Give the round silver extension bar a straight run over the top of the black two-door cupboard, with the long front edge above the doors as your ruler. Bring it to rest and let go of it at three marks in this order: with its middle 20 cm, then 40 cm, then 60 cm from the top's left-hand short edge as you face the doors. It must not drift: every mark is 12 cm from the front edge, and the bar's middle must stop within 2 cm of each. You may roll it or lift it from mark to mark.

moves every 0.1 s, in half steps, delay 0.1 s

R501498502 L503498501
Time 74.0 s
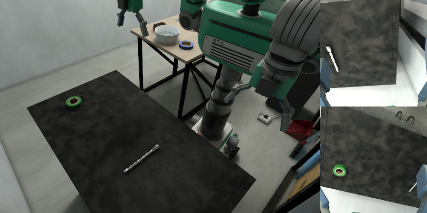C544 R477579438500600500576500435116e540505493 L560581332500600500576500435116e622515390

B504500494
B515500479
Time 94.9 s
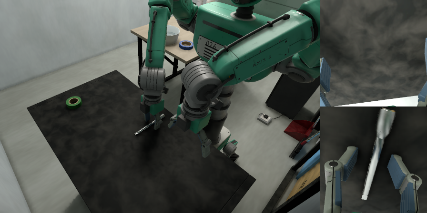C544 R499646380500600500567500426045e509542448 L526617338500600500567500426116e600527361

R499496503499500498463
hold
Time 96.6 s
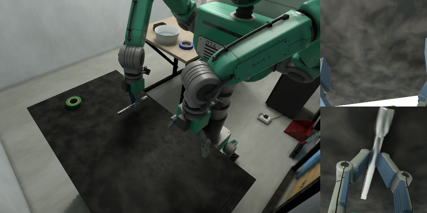C544 R476639404500600500567500426012e497531468 L526617338500600500567500426116e600527361

R436506570
R453516552
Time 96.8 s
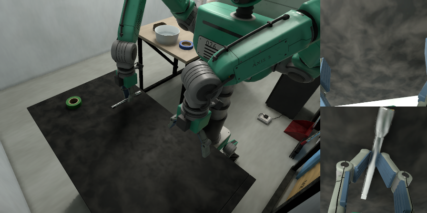C544 R471640410500600500567500426012e494530471 L526617338500600500567500426116e600527361

R469526535
R486526519
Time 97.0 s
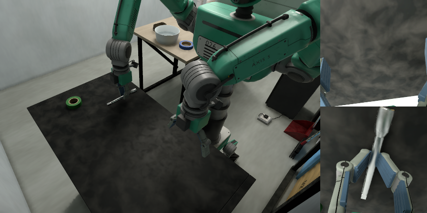C544 R465643416500600500567500426012e490532475 L526617338501600500567500426116e601528361

R497520508
R503508501
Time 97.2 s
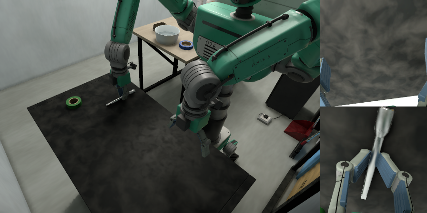C544 R465645417500600500567500426012e489532475 L526617338501600500567500426116e601528361

hold
hold
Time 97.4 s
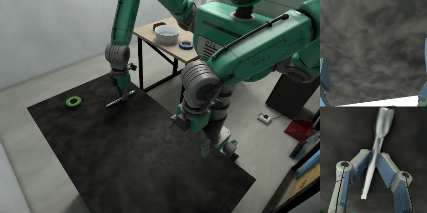C544 R465646417500600500567500426012e489533474 L526617338501600500567500426116e601528361

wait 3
R504496498
hold
hold
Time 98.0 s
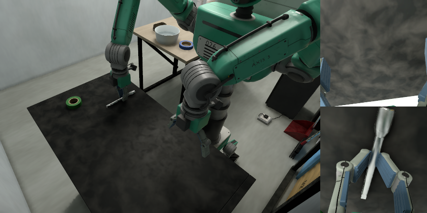C544 R465646416500600500567500426012e489533474 L526617338501600500567500426116e601528361

hold
R503498501500500500534
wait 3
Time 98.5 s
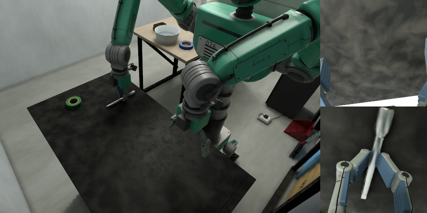C544 R465646416500600500567500426012e489533474 L526617338501600500567500426116e601528361

hold
hold
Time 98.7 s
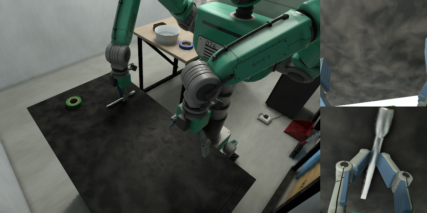C544 R465646416500600500567500426021e489533474 L526617338501600500567500426116e601528361

hold
hold
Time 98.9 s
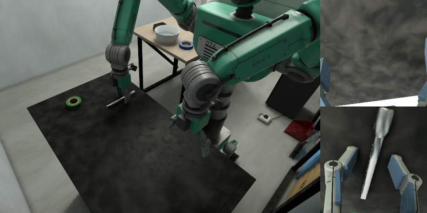C544 R465646416500600500567500426046e489533474 L526617338501600500567500426116e601528361

R501488502
R501476502
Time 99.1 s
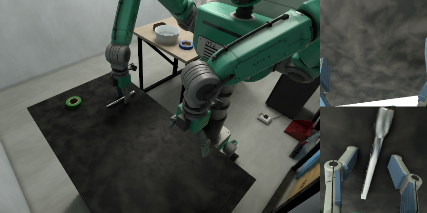C544 R465646416500600500567500426046e489533474 L526617338501600500567500426116e601528361

R507454506
R514430512
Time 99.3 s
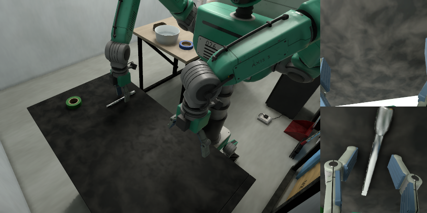C544 R465642416500600500567500426046e490531476 L526617338501600500567500426116e601528361

R521414519500500500540
R529412527500500500540
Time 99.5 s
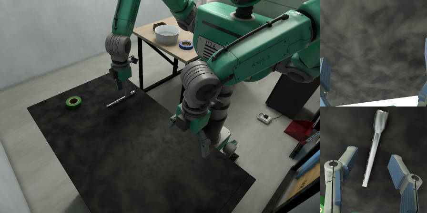C544 R467635418499600500567500426046e492528478 L526617338501600500567500426116e601528361

R533420532500500500540e523460549
R531432528500500500540
